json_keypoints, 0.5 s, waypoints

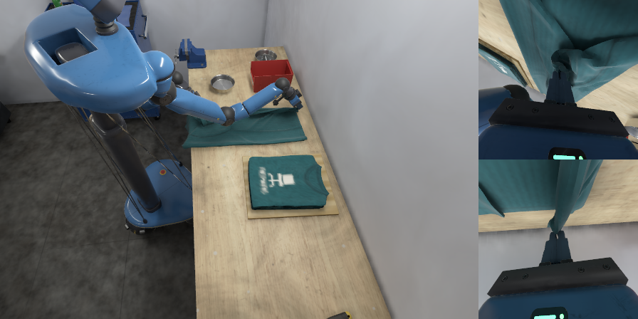R 750 -455 955, 56 -24 -79, 40 92 0, 3. L 305 -149 959, 20 -63 -75, 62 67 -40, 2. Base. Camera -282 -1025 1991, 41 41 -81, 73 -68 3
{"right": {"points": [681.9, -425.4, 1049.6, 745.0, -465.3, 954.9, 754.4, -443.8, 955.0]}, "left": {"points": [281.8, -73.3, 1048.7, 312.4, -141.5, 954.2, 298.6, -156.5, 963.1]}, "base": [0.0, 0.0, 0.000]}

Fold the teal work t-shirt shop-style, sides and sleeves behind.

{"right": {"points": [668.3, -442.6, 1024.1, 727.2, -488.3, 929.3, 738.9, -466.8, 929.4]}, "left": {"points": [275.8, -75.9, 1031.0, 305.3, -143.5, 935.8, 293.1, -157.2, 943.8]}, "base": [0.1, 0.1, 0.000]}
